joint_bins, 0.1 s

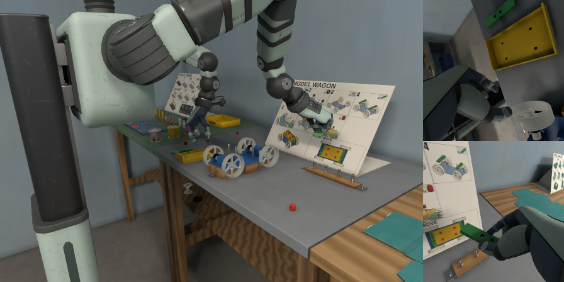R joints 122 18 32 108 51 31 66, 588 -212 157, 50 29 -82, 50 -87 0, 7, tips 14 26 104, 13 54 105, 6 37 53, -9 36 47. L joints 105 25 61 108 69 -29 109, 365 111 92, -6 -53 -85, 60 -70 40, 20, tips 13 -14 105, 13 -58 105, 5 -37 61, -8 -34 55. Torso joints 758. Base. Camera -120 -728 374, 51 81 -28, 84 -54 -4

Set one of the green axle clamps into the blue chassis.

132 128 130 143 126 136 126 0 128 126 129 128 129 129 128 128 128 128 128 127 135 124 115 132 125 131 121 53 128 127 127 128 131 128 128 128 128 128 128 128 128 128 128 128
